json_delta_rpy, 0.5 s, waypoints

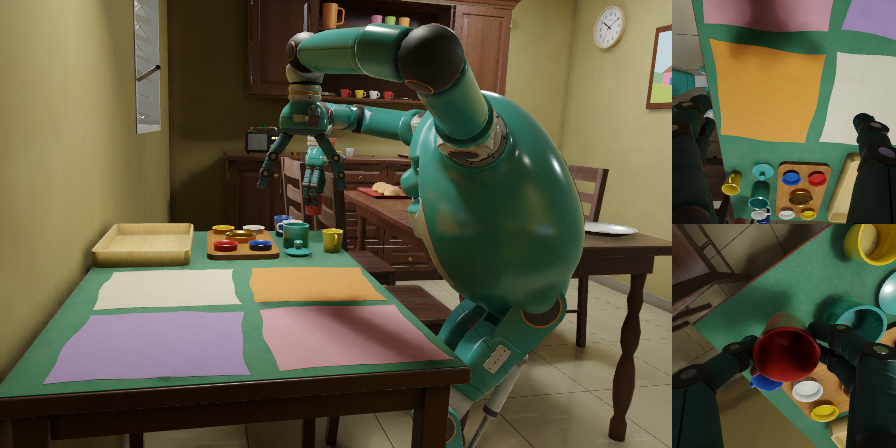R 399 -209 902, 2 -1 -100, 25 97 -1, 43, tips 0 -30 145, 12 29 146, -12 31 147. L 393 298 1002, 0 0 -100, 96 26 0, 126, tips 0 75 145, 12 -74 147, -12 -74 147. Base. Camera 302 1339 1105, 2 -98 -17, -100 -3 4

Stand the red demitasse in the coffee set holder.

{"right": {"position": {"x": 96.4, "y": 107.3, "z": 7.3}, "rotation": {"roll": -0.4, "pitch": 0.9, "yaw": 32.0}, "grip": 0.22, "thumb": {"thumb_x": 0.0, "thumb_y": 13.0, "thumb_z": -3.1}, "index": {"index_x": 0.0, "index_y": -9.0, "index_z": -1.8}, "middle": {"middle_x": 0.0, "middle_y": -11.3, "middle_z": -2.5}}, "left": {"position": {"x": 0.1, "y": -0.3, "z": 0.1}}, "base": {"forward": 0.0, "left": 0.1, "turn_left": 0.0}}
